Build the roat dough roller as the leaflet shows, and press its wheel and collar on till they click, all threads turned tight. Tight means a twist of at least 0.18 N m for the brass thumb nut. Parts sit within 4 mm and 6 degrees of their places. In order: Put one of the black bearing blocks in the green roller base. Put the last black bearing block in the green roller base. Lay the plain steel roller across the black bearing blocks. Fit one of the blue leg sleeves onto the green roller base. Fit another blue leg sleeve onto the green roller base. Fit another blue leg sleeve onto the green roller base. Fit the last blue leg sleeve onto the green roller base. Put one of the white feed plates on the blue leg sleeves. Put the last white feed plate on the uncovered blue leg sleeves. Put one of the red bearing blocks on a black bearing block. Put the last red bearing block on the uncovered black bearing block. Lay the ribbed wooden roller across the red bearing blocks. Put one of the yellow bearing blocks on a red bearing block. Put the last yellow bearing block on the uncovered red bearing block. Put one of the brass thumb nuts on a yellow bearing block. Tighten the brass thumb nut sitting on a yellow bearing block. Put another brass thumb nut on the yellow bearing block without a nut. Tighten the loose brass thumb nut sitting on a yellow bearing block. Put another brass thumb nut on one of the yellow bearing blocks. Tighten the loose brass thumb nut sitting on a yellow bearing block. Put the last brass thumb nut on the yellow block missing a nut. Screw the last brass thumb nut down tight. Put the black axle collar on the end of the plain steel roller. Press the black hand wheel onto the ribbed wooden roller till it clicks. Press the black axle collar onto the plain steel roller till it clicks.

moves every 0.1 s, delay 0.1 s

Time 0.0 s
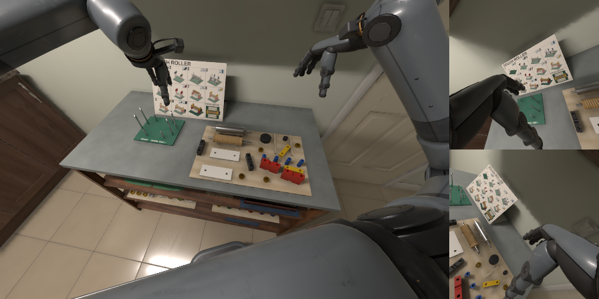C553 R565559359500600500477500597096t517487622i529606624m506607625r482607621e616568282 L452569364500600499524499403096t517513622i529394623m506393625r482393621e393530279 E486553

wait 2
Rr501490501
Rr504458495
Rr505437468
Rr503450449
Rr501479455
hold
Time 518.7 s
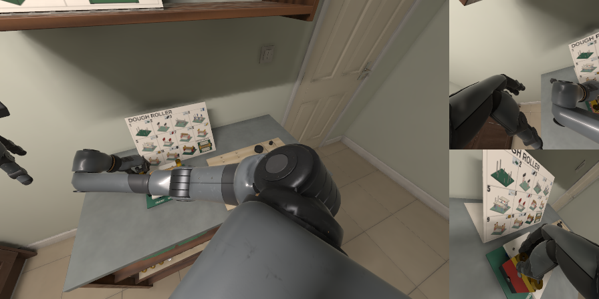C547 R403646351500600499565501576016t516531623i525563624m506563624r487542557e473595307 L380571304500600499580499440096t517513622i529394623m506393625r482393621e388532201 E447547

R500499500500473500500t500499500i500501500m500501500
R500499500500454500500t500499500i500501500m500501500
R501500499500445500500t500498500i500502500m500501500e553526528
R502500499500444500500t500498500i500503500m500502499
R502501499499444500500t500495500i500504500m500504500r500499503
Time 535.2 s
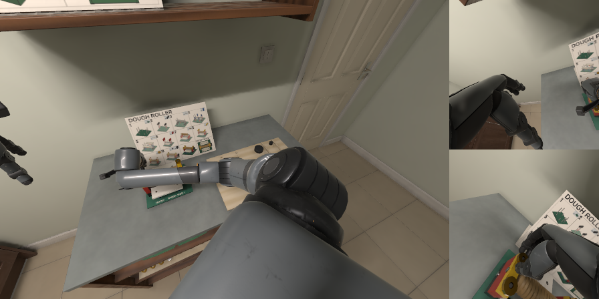C547 R403646352500600499452501588020t517529624i525565625m506565624r487540566e506607325 L380571304500600499580499440096t517513622i529394623m506393625r482393621e388532201 E447547

Rt504534484m500485493r500500497
Rt505534484i499483494m500484493r500500497
Rr500500497
Rr500500497
R500499501r500500497
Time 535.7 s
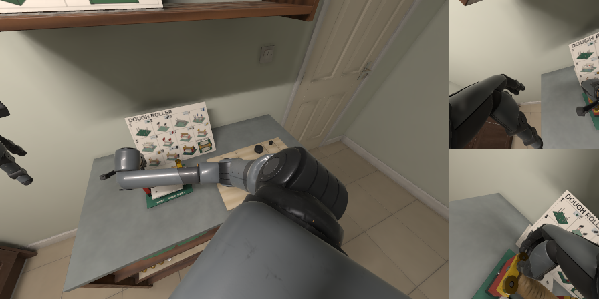C547 R404646352500600499452501588015t516532623i525564624m506563623r487540561e506607325 L380571304500600499580499440096t517513622i529394623m506393625r482393621e388532201 E447547

hold
R500499501500504500500i499482494r500501498
R500499501500524500500
R500499502500540500500
R500499501501531499500t508534484m500483493r500501499
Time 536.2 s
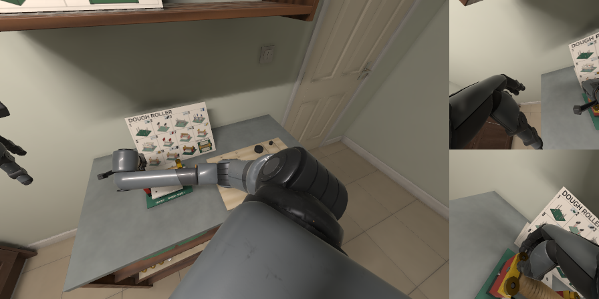C547 R403646352500600499465501594015t514532623i525564624m506564624r487541558e503608322 L380571304500600499580499440096t517513622i529394623m506393625r482393621e388532201 E447547

R501499501501513499500
R504499502t509533484i499487495m500481491r500501499 L503499501
hold
R504499502500502500500
R503500502500514500500
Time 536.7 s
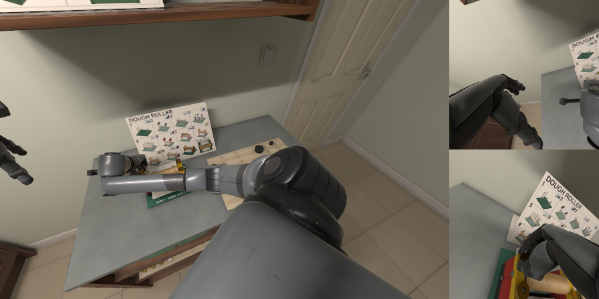C547 R403646352500600499491501600014t516532623i525561623m506565624r486542556e496607318 L380572304500600499580499440096t517513622i529394623m506393625r482393621e388532201 E447547

R503500502500525500500e479493491
R504499502500519499500
R504499501
hold
hold
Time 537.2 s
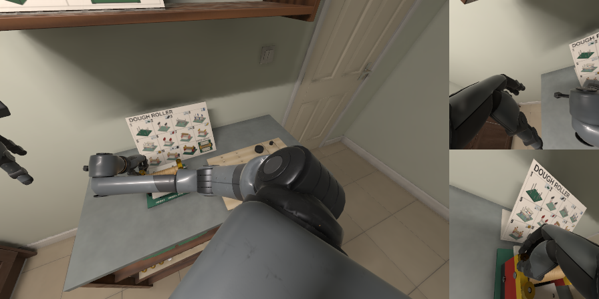C547 R404646352500600499515501599014t515532622i525561623m506566624r486542556e490605315 L380572304501600499580499440096t517513622i529394623m506393625r482393621e389532201 E447547

R504500502500519500500
R503500502500533500500 L501499499
R502499501500525499500
hold
Rt512534484
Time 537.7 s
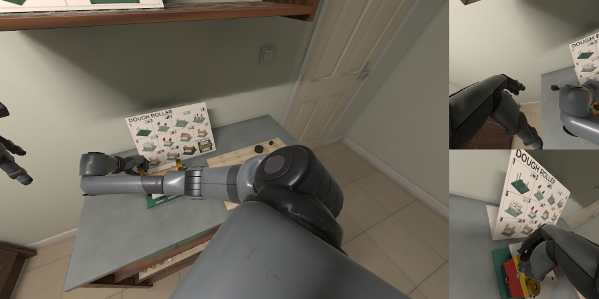C547 R403646352500600499544500590014t513532622i525561623m506565624r486542556e481601311 L380572304501600499580499440096t517513622i529394623m506393625r482393621e389532201 E447547

hold
Rt510527490i499491497m500485494
Rt503509497i500497499m500495498
Rt499500500i500501500m500501500
R504500500t500499500i500501500m500501500
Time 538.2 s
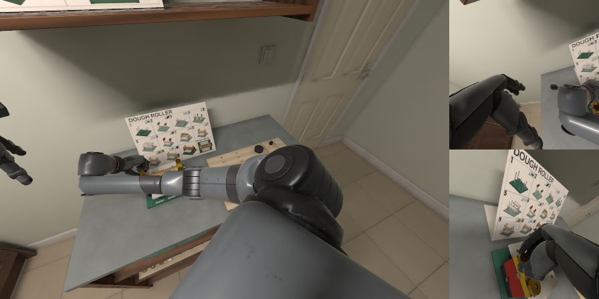C547 R403646352500600499545500590015t513531623i525561623m506565624r486542556e481601310 L380572304501600499580499440096t517513622i529394623m506393625r482393621e388532201 E447547

Rt500499500i500502500m500502500
Rt501499499i500501500m500503500
Rt501495499i500505500m500506500r500499502
Rt503494500i501508500m500504500r500499505
Rt504495501i501506501m500501500r500499505
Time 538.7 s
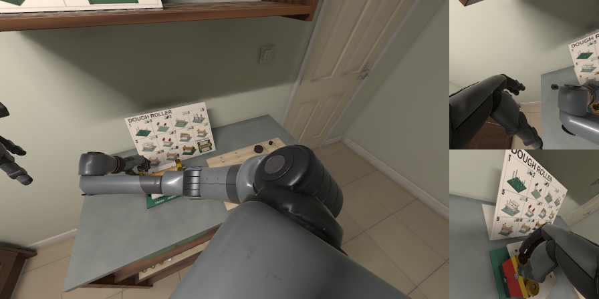C547 R404646352501600499545500589024t512527622i525565624m506569624r487542557e480601310 L380571304500600499580499440096t517513622i529394623m506393625r482393621e388532201 E447547

Rt503498501i500502501r500499506
Rr500499505
Rr500499504
Rt501501500
Rr500500501
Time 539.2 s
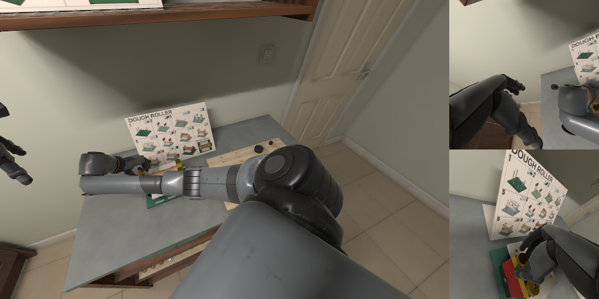C547 R404646352501600499545501589032t516522623i526571625m506570624r487540566e480601310 L380571304500600499580499440096t517513622i529394623m506393625r482393621e388532201 E447547

hold
R500498500t500498500i500502500m500502500
R501492500
R504484501
R513475506499498499500
R526470512499497499500
